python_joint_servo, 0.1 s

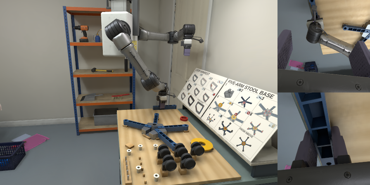R joints 33 -8 -91 64 34 -75 -119, 303 148 864, 0 0 -100, 34 -94 0, 25. L joints 84 36 -77 112 89 -100 75, 470 130 1311, 0 0 -100, 0 -100 0, 94. Torso joints 599. Base. Camera 383 -1243 1406, -19 94 -29, 98 20 1
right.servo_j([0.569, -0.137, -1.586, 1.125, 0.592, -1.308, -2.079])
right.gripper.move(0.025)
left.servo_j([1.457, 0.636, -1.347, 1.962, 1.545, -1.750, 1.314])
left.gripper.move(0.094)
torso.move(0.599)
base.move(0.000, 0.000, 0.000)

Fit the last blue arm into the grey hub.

right.servo_j([0.570, -0.134, -1.585, 1.134, 0.592, -1.312, -2.077])
right.gripper.move(0.000)
